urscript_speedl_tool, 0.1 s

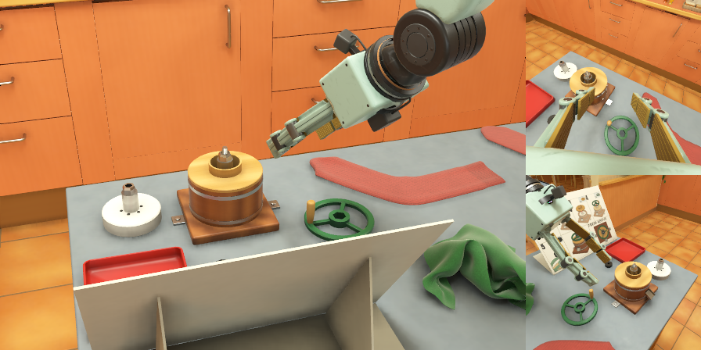R 71 532 969, -45 72 53, 77 0 64, 93. Camera 706, 0 53 85, 100 -1 0

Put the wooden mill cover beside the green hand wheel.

speedl(in_tool([0.128, -0.151, 0.101, 0.03, -0.03, -0.04]), a=5)
rq_move(145)
